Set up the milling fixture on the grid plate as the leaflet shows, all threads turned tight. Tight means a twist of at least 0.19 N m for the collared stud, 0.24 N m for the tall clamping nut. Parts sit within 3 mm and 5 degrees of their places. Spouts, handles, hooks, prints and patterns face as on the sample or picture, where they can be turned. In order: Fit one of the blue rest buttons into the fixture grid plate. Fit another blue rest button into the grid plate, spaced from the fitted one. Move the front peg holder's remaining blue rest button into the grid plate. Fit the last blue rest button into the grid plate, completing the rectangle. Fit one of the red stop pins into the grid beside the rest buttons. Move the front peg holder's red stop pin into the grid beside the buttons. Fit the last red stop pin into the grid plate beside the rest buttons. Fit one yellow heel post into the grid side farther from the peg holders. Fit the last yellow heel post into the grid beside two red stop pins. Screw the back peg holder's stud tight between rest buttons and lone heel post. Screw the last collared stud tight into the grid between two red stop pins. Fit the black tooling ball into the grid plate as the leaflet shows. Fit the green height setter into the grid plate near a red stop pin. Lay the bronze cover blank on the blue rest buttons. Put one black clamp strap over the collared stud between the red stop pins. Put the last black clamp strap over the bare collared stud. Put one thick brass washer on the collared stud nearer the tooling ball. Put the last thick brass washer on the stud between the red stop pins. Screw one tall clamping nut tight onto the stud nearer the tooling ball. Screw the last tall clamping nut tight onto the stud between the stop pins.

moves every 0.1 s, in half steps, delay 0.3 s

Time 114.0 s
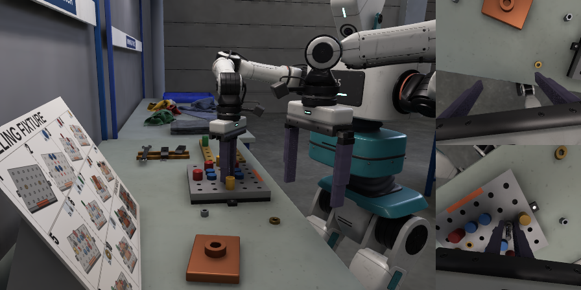C514 R508581479500600500442500418022e508503553 L547562410500600500457500590128e619486391

hold
R500500500500524500500
R500500500500546500500
R500500500500552500500
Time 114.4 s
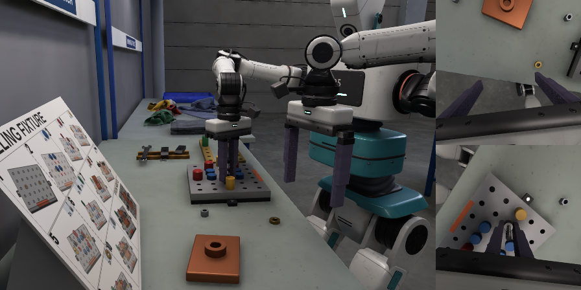C514 R508581479500600500422500438021e508502553 L547562410500600500457500590128e619486391

R498500499500550500500
R498500499500534500500
hold
hold
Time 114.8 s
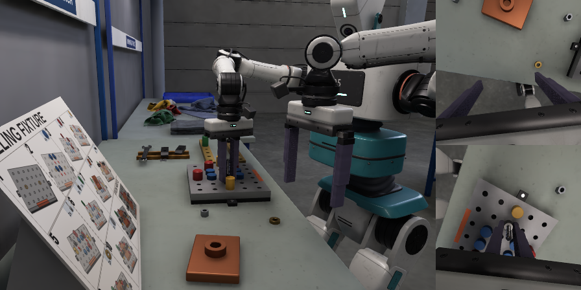C514 R508581479500600500409500459021e508502553 L547562410500600500457500590128e619486391

R498500499500502500510
R498500499500502500506
hold
hold
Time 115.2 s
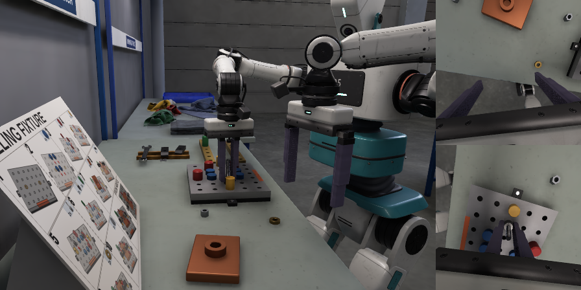C514 R508581479500600500404500473021e508501553 L547562410500600500457500590128e619486391

hold
hold
hold
hold
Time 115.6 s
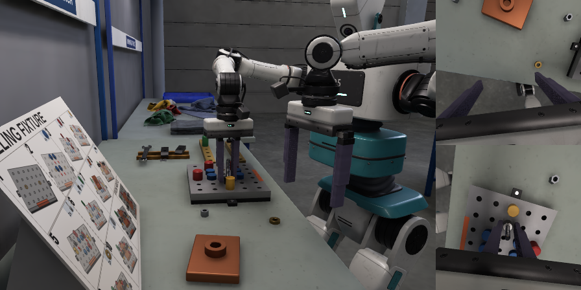C514 R507581479500600500404500473027e508501553 L547562410500600500457500590128e619486391

R500482500
R500460500
R500434500
R502420501
R501422503500498500500
R501434511500492500497
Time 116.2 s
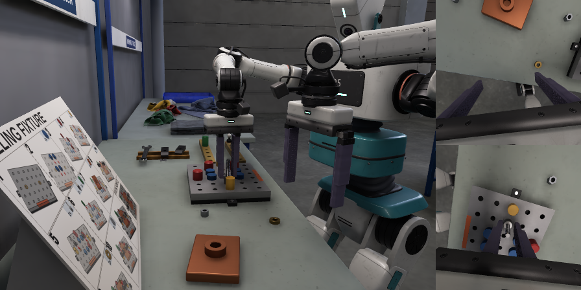C514 R508577479500600500404500473027e508499553 L547562410500600500457500590128e619486391

R501456534500474500500
R505474559500454500500
R508484581502440501500
R509490592503430499500
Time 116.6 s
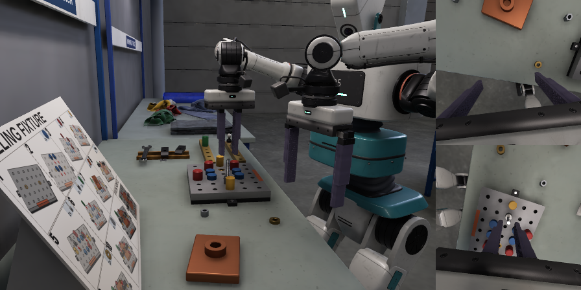C514 R508561480500600500404500471027e510492555 L547562410500600500457500590128e619486391

R509494596501426498500
R509496598501426498500e507510596
R509496598502426501500
R509498596502426501500
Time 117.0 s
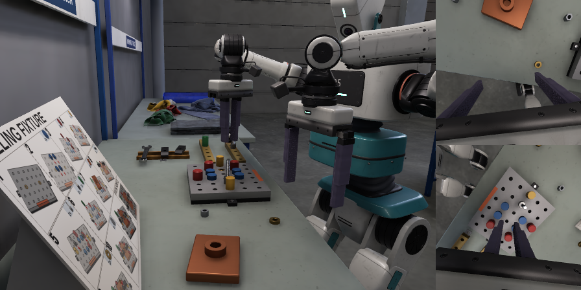C514 R509556496500600500426499433024e509492571 L547562410500600500457500590128e619486391

R507500596503426499500
R507500597503424499500
R509502598503424499500
R509502596503426499500
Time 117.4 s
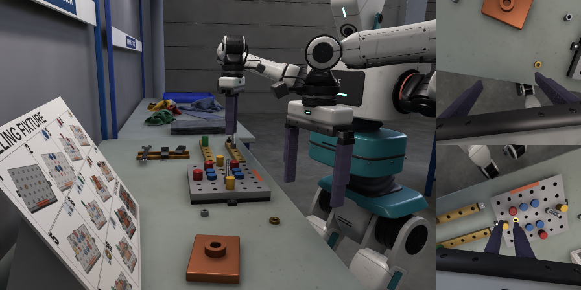C514 R511555518499600499474499403024e512495593 L547562410500600500457500590128e619486391

R509502596501426498500
R509504596501426498500
R509506596502424501500
R507508596502424501500
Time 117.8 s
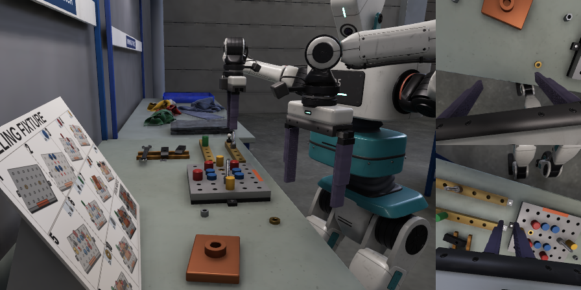C514 R513555540500600500531500405024e520503613 L547562410500600500457500590128e619486391

R507510597503426499500
R507510596503426499500
R508514587500430500500
R508520577500440500500
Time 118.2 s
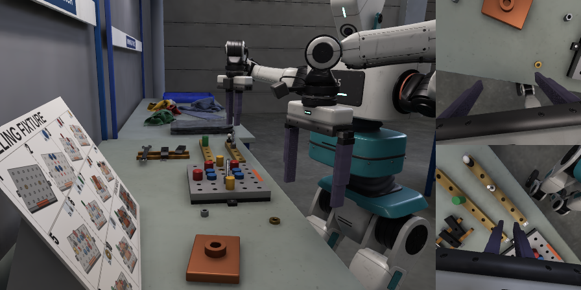C514 R515557561500600499578500437024e535511631 L547562410500600500457500590128e619486391

R505532554502458501500e556526521
R502544530502474501500e538522511
R500554513502488501500e525514507
R501560504
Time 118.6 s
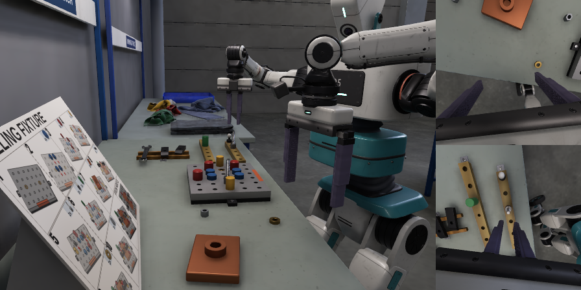C514 R517560581500600499599500484024e554518642 L547562410500600500457500590128e619486391

R502550501
R500532500500500500500
R500516500
R500504500
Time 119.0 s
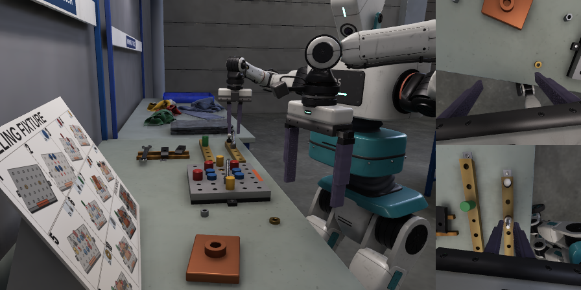C514 R517572585500600500600500496024e561522644 L547562410500600500457500590128e619486391

hold
hold
hold
R499500497
R499500497500500500476
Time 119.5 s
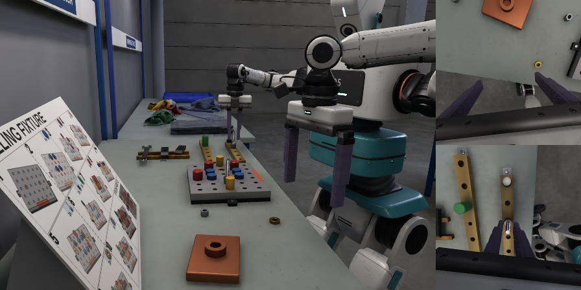C514 R517576585500600500600500496024e562522644 L547562410500600500457500590128e619486391

hold
hold
hold
hold
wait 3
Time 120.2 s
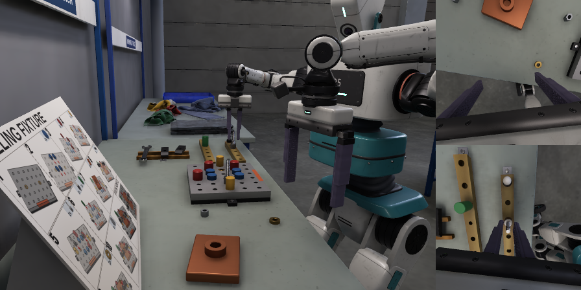C514 R517576585500600500600500496024e562522644 L547562410500600500457500590128e619486391

hold
hold
R500496500
R500482500
R499468496500496500500
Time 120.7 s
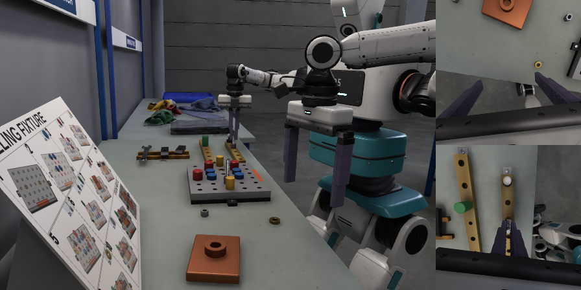C514 R517576585500600500600500496008e562522644 L547562410500600500457500590128e619486391

R496460480500478500500
R493458459500458500500
R490464444500442500500
R488470437500432500500
